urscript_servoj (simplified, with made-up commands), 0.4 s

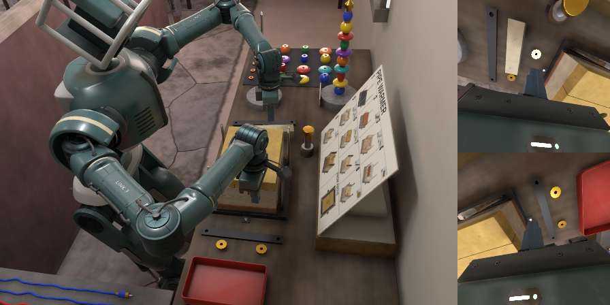R joints 87 41 -86 108 -91 93 -106, 434 -150 119, 0 0 -100, -13 -99 0, 0. L joints 105 47 -108 110 -83 80 -112, 434 198 119, 0 1 -100, 14 -99 -1, 0. Torso joints 365. Base. Camera 572 -861 955, -20 71 -68, 98 19 -9
right: servoj([1.5214, 0.7159, -1.5012, 1.8781, -1.5921, 1.6155, -1.8528])
right: rq_move(255)
left: servoj([1.8367, 0.8215, -1.8934, 1.9112, -1.4477, 1.3980, -1.9535])
left: rq_move(255)
set_torso([0.365])
set_base([0.000, 0.000, 0.0000])

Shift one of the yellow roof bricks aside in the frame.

right: servoj([1.5300, 0.6106, -1.4986, 1.7681, -1.5973, 1.6211, -1.8163])
right: rq_move(254)
left: servoj([1.8064, 0.6561, -1.8532, 1.8042, -1.4286, 1.3913, -1.8799])
left: rq_move(254)
